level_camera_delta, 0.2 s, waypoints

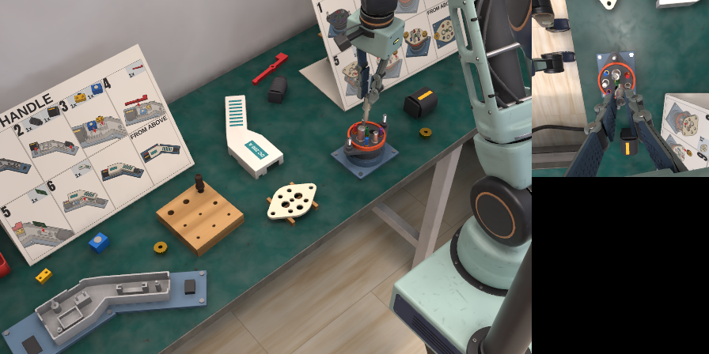R 175 924 1012, 0 100 0, -76 0 65, 15. Base. Camera 1116, -3 76 65, 100 4 0

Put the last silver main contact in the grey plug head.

R518535505500499500494 B500500500
